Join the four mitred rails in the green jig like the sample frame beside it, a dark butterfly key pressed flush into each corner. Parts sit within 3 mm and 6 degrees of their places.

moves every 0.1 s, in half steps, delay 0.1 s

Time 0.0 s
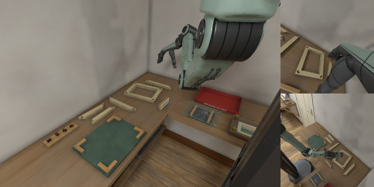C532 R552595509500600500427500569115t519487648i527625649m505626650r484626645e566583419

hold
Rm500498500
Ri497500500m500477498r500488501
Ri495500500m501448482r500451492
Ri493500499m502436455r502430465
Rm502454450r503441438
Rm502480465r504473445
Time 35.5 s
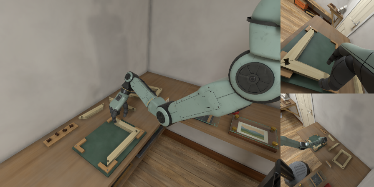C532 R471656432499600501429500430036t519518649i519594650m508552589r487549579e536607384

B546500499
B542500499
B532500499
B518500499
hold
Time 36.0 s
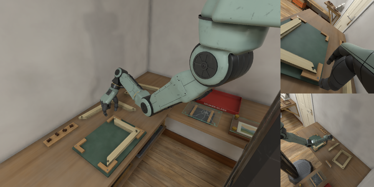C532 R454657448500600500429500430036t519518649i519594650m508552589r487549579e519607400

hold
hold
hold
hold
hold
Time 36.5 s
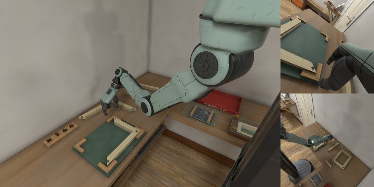C532 R455657448500600500429500430036t519518649i519594650m508552589r487549579e519607401

hold
hold
R487496506500516500500
R471492515500532500500
R460492521500548500500
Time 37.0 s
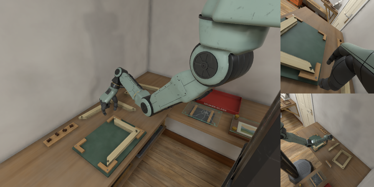C532 R453656449500600500423500436036t519518649i519594650m508552589r487549579e519607401

R450494525500560500500
R447498525502564501500
R445500526502566501500
R445500526502566501500
R446500527502566501500
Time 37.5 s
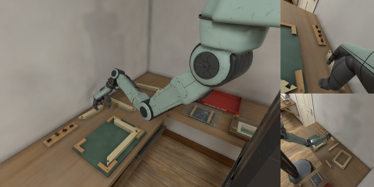C532 R438655456501600499401500489036t519518649i519594650m508552589r487549579e518610397

R445502526502566501500
R445502526502566501500
R447506525503564502500
R451512523504558501500
R462518518503546499500
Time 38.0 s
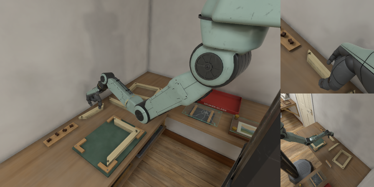C532 R424656463500600499412500548036t519519649i519594650m508552589r487549579e512610392

R472520513502532501500
R487516506502516501500
hold
R502500501
hold
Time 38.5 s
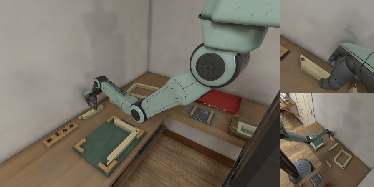C532 R419659466499600500424500565036t519519649i519594650m508552589r487549579e507608390

hold
hold
R499530502501502498500t500503500i500496500
R499558504t500504500i500495500
R499554502t500504500i500495500
R499536502t500504500i500494500
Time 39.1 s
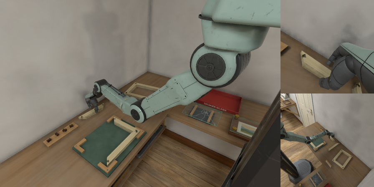C532 R419667466501600500424500565031t519521649i519590650m508552589r487549579e506607391

R500520500t500504500i501494500
R500510500t500504500i501494500
R501506498t500504500i501495500
Rt500505500i500494500
Rt500505500i500494500
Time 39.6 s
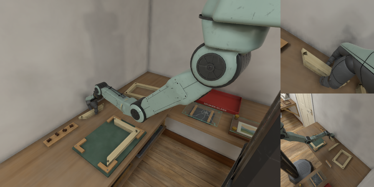C532 R418671467500600501424499565023t519526649i520584650m508552589r487549579e506607391

Rt500506500i500494500
Rt501503499i501496499
Rt501508498i502491498m500500498r500500498
Rt501513497i502486496m500499496r500500496
Rt501514497i502485496
R502504497t501514497i502484496m500500496r500500497
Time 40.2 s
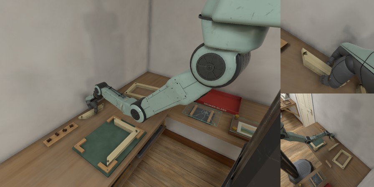C532 R418671467500600501424499565019t519529649i520581650m508552587r487549577e506607391

R501500498m500500496r500500497
R501494498m500500496r500500497
R501484498t501515497m500500496r500501497
R500464500m500500496r500501497
R500446500
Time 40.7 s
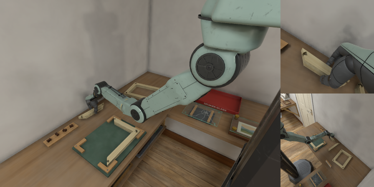C532 R418668466500600500424500565018t519529649i520580650m509552580r487549572e506608391

R500440500m500501497r500501497
R500444500
R500466500
Rm500501498r500501498
hold
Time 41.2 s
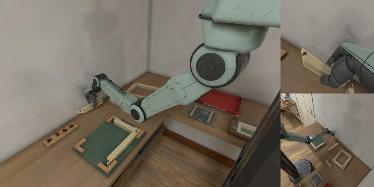C532 R419656466500600500424500565019t519529649i520580650m509553577r487551568e506607391

hold
R507496476500486500500
R515494448500472500500
R523496422500460500500
R526496402498450499500
R529500394498444499500
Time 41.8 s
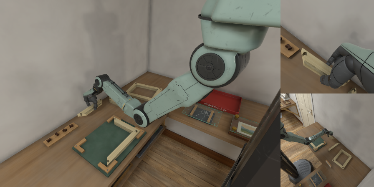C532 R421655456500600501413499550019t519529649i520580650m509554575r487551567e511613386

R530502393498444499500
R530502393498444499500
R530502393498444499500
R530502393497444498500
R529502394497444498500
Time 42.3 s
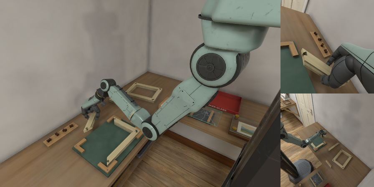C532 R429655427500600502400500500019t519529649i520580650m509554575r487551567e521621375

R529502394497442498500
R529500394497444498500
R530500393497444498500
R530502393498444499500
R528508399498446499500
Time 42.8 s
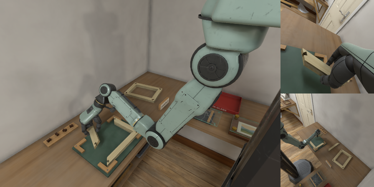C532 R437655398500600502414501449019t519529649i520580650m509554575r487551567e525625367

R526514407497450498500
R520522429497462498500
R513526456498476499500
R507518476498488499500
R503506492
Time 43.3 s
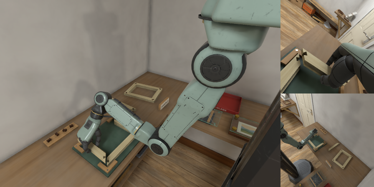C532 R443659377499600502441501420019t519529649i520580650m509554575r487551567e528627361

R500500500498500499500
hold
R500502500t502514497i502486497
R500512500t502513497i502487497
R500520500499500497500i502488497
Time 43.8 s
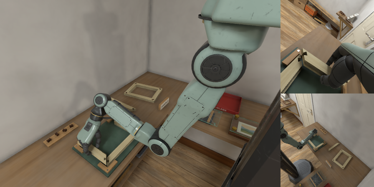C532 R443660376500600501442501419019t519529649i520580650m509554575r487551567e528627361

R500518500t502512497
R499512502t501512498i501489497
R502508504
R504504505t501512498
R504502505
